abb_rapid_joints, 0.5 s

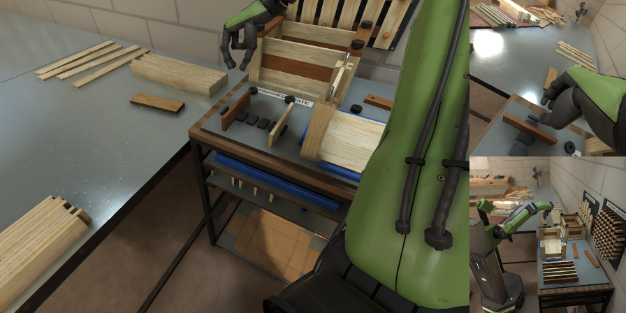R joints -28 139 76 53 128, 556 -364 1012, -7 17 -98, 88 47 2, 14, tips 15 33 124, 24 61 125, 6 61 125, -10 40 66. Torso joints 504. Base. Head -35 47. Camera 115 -46 1259, 56 -39 -73, -58 -82 0
MoveAbsJ [-27.6,138.5,76.1,52.7,127.8], vmax, fine, tool0;
g_MoveTo 13.6;
Set_thumb [14.8,32.6,124.0];
Set_index [24.1,61.1,125.1];
Set_middle [6.2,61.2,124.8];
Set_ring [-9.9,40.3,65.9];
Set_torso [503.9];
Set_base [0.0,0.0,0.0];
Set_head [-35.2,46.9];

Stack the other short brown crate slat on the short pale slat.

MoveAbsJ [-32.4,135.0,82.3,42.3,124.3], vmax, fine, tool0;
g_MoveTo 13.9;
Set_thumb [14.7,32.3,124.0];
Set_index [24.0,61.6,125.3];
Set_middle [6.3,61.9,125.1];
Set_ring [-9.9,40.4,65.5];
